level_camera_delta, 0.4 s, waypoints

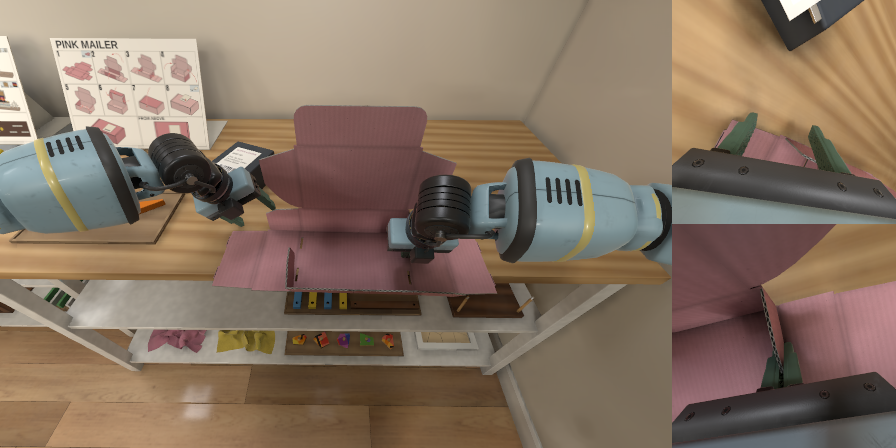R 149 452 344, 1 93 36, 100 0 -4, 2. L -181 427 433, 28 88 38, 89 -39 25, 72. Base. Head 0 47. Camera 470, 0 73 68, 100 0 0

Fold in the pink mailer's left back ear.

R501512502499499500498 L509502500500500497500 B500500500 E500500
